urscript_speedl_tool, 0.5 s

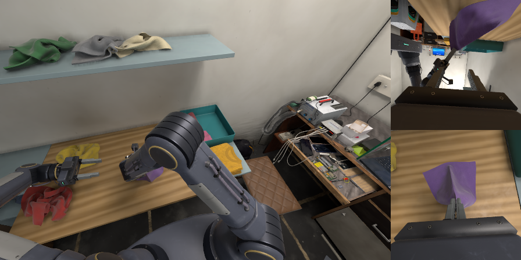R -259 653 354, -16 85 50, 95 0 30, 2. L -441 586 313, 93 25 27, -28 0 96, 60. Base. Camera 1572, 0 73 68, 100 0 0

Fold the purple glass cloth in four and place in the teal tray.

speedl(in_tool([0.103, 0.047, -0.119, -0.07, -0.33, 0.13]), a=5) # right
rq_move(255) # right
speedl(in_tool([-0.004, -0.001, 0.011, 0.00, 0.00, 0.00]), a=5) # left
rq_move(116) # left
set_base([0.000, 0.000, 0.000])
